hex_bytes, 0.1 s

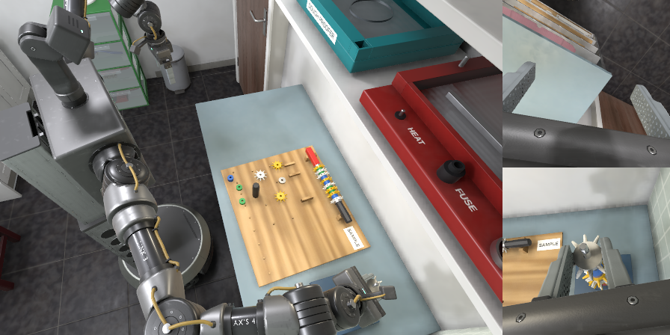R 309 726 132, 70 63 33, 42 0 -91, 32. L -321 683 887, 0 100 0, -54 0 84, 110. Base. Camera 1017, 1 83 55, 100 -1 0

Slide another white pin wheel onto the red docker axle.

7818008757FF7EA7FEFEC800800800800800800000800800800
